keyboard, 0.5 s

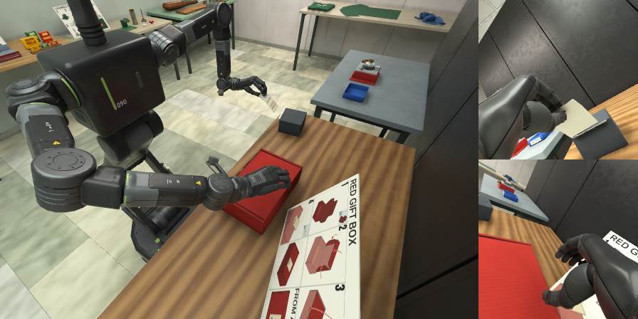R 95 555 438, 39 85 34, 81 -50 32, 60, tips 15 10 124, 21 84 125, 4 84 125, -12 85 122, -27 87 109. L 110 559 998, 78 50 -38, -45 87 22, 0, tips 15 -42 124, 21 -54 125, 4 -53 125, -12 -51 121, -28 -51 109. Base. Camera 712, -1 71 70, 100 1 0

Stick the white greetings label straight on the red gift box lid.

R> d5 f3 w6 L> a4 r2 s14
